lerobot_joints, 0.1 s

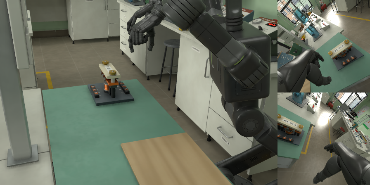R joints 13 124 23 126 105 -61 49, 415 -287 219, 0 0 -100, 100 0 0, 96, tips 15 -12 123, 21 106 124, 4 106 125, -13 107 122, -28 104 102. L joints 140 17 -92 110 94 -100 109, 418 14 224, 0 0 -100, -95 -33 -1, 39, tips 15 -9 124, 15 -84 125, 6 -43 74, -10 -41 66, -22 -39 60. Torso joints 171. Base. Camera 436 1139 556, -1 -91 -42, -100 0 2
{"right_j1.pos": 12.6, "right_j2.pos": 124.3, "right_j3.pos": 23.0, "right_j4.pos": 125.6, "right_j5.pos": 105.0, "right_j6.pos": -61.3, "right_j7.pos": 48.8, "right_grip.pos": 100, "right_thumb_x.pos": 14.9, "right_thumb_y.pos": -12.0, "right_thumb_z.pos": 123.1, "right_index_x.pos": 21.1, "right_index_y.pos": 105.6, "right_index_z.pos": 124.2, "right_middle_x.pos": 3.9, "right_middle_y.pos": 106.3, "right_middle_z.pos": 125.3, "right_ring_x.pos": -12.6, "right_ring_y.pos": 106.7, "right_ring_z.pos": 121.6, "right_little_x.pos": -28.2, "right_little_y.pos": 104.4, "right_little_z.pos": 102.2, "left_j1.pos": 140.4, "left_j2.pos": 16.6, "left_j3.pos": -91.7, "left_j4.pos": 110.3, "left_j5.pos": 94.3, "left_j6.pos": -99.5, "left_j7.pos": 109.0, "left_grip.pos": 41, "left_thumb_x.pos": 15.3, "left_thumb_y.pos": -9.5, "left_thumb_z.pos": 124.3, "left_index_x.pos": 15.0, "left_index_y.pos": -84.3, "left_index_z.pos": 125.5, "left_middle_x.pos": 6.2, "left_middle_y.pos": -43.2, "left_middle_z.pos": 74.1, "left_ring_x.pos": -10.0, "left_ring_y.pos": -40.5, "left_ring_z.pos": 66.1, "left_little_x.pos": -21.5, "left_little_y.pos": -39.3, "left_little_z.pos": 60.0, "t1.pos": 171.2, "forward.pos": 0.0, "left.pos": 0.0, "turn_left.pos": 0.0}

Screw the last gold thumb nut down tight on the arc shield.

{"done": true}
